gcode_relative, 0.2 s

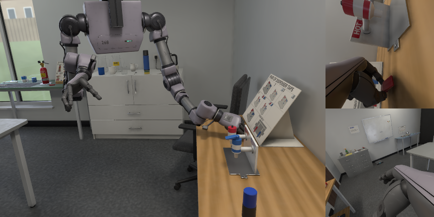R 455 -211 290, 68 29 -67, 38 -93 -2, 96, tips 15 -12 123, 26 105 124, 5 106 125, -16 106 122, -40 102 103. L 483 499 23, -2 69 -72, -95 -24 -20, 4, tips 14 -33 124, 22 -60 126, 5 -44 70, -11 -40 62, -27 -37 56. Base. Camera 1399 -222 525, -90 31 -30, 34 94 -5

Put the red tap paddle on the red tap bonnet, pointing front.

T2 G91 G1 X4.9 Y-6.4 Z25.8 A0.0 B0.0 C0.0 S0.0
T2 M100 (thumb) 0.5 1.3 -0.1
T2 M100 (middle) 0.0 0.0 -1.4
T2 M100 (ring) 0.0 0.0 -1.4
T2 M100 (little) -0.1 0.0 -1.6
